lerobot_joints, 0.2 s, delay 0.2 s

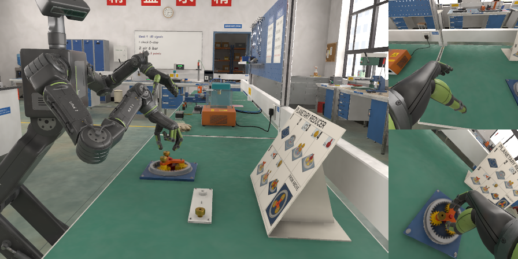R joints 39 36 -47 128 23 -103 63, 438 -150 93, 0 1 -100, 99 -14 0, 36, tips 15 21 124, 24 72 126, 7 72 125, -10 40 66, -21 39 60. L joints 22 69 0 127 74 -73 62, 438 273 253, 12 -53 -84, -98 -22 -1, 96, tips 15 12 123, 21 -106 124, 4 -106 125, -13 -107 122, -28 -104 102. Torso joints 404. Base. Camera 399 -1332 399, 11 97 -20, 99 -11 2
{"right_j1.pos": 38.8, "right_j2.pos": 36.0, "right_j3.pos": -47.1, "right_j4.pos": 127.5, "right_j5.pos": 22.9, "right_j6.pos": -103.4, "right_j7.pos": 63.4, "right_grip.pos": 37, "right_thumb_x.pos": 14.6, "right_thumb_y.pos": 21.5, "right_thumb_z.pos": 124.4, "right_index_x.pos": 23.7, "right_index_y.pos": 72.3, "right_index_z.pos": 125.6, "right_middle_x.pos": 6.5, "right_middle_y.pos": 72.1, "right_middle_z.pos": 125.2, "right_ring_x.pos": -9.7, "right_ring_y.pos": 40.1, "right_ring_z.pos": 65.9, "right_little_x.pos": -21.0, "right_little_y.pos": 39.0, "right_little_z.pos": 59.5, "left_j1.pos": 22.0, "left_j2.pos": 69.0, "left_j3.pos": -0.1, "left_j4.pos": 127.0, "left_j5.pos": 74.1, "left_j6.pos": -73.2, "left_j7.pos": 62.4, "left_grip.pos": 100, "left_thumb_x.pos": 15.0, "left_thumb_y.pos": 12.0, "left_thumb_z.pos": 123.1, "left_index_x.pos": 21.1, "left_index_y.pos": -105.6, "left_index_z.pos": 124.2, "left_middle_x.pos": 4.0, "left_middle_y.pos": -106.2, "left_middle_z.pos": 125.3, "left_ring_x.pos": -12.6, "left_ring_y.pos": -106.9, "left_ring_z.pos": 121.5, "left_little_x.pos": -28.1, "left_little_y.pos": -104.4, "left_little_z.pos": 102.2, "t1.pos": 403.6, "forward.pos": 0.0, "left.pos": 0.0, "turn_left.pos": 0.0}

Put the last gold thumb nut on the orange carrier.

{"right_j1.pos": 35.3, "right_j2.pos": 48.3, "right_j3.pos": -37.3, "right_j4.pos": 126.2, "right_j5.pos": 31.0, "right_j6.pos": -95.9, "right_j7.pos": 59.6, "right_grip.pos": 38, "right_thumb_x.pos": 14.7, "right_thumb_y.pos": 21.2, "right_thumb_z.pos": 124.4, "right_index_x.pos": 23.7, "right_index_y.pos": 72.5, "right_index_z.pos": 125.6, "right_middle_x.pos": 6.5, "right_middle_y.pos": 72.3, "right_middle_z.pos": 125.2, "right_ring_x.pos": -9.7, "right_ring_y.pos": 40.2, "right_ring_z.pos": 65.5, "right_little_x.pos": -20.8, "right_little_y.pos": 38.9, "right_little_z.pos": 59.5, "left_j1.pos": 21.9, "left_j2.pos": 69.0, "left_j3.pos": 0.0, "left_j4.pos": 127.0, "left_j5.pos": 74.0, "left_j6.pos": -73.2, "left_j7.pos": 62.4, "left_grip.pos": 100, "left_thumb_x.pos": 15.0, "left_thumb_y.pos": 11.9, "left_thumb_z.pos": 123.1, "left_index_x.pos": 21.1, "left_index_y.pos": -105.6, "left_index_z.pos": 124.2, "left_middle_x.pos": 4.0, "left_middle_y.pos": -106.2, "left_middle_z.pos": 125.3, "left_ring_x.pos": -12.6, "left_ring_y.pos": -106.9, "left_ring_z.pos": 121.5, "left_little_x.pos": -28.2, "left_little_y.pos": -104.4, "left_little_z.pos": 102.2, "t1.pos": 404.0, "forward.pos": 0.0, "left.pos": 0.1, "turn_left.pos": 0.0}
